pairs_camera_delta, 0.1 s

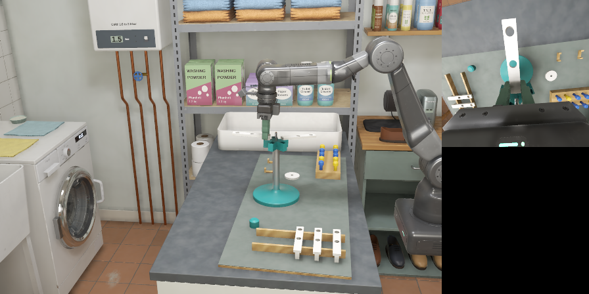R 157 -43 1700, 1 94 35, 25 -34 91, 21. Base. Camera 819, -4 -93 -36

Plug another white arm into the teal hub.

position x=+0 y=+5 z=+2 grip=-21 | base forward=+0 left=+0 turn_left=+0.0
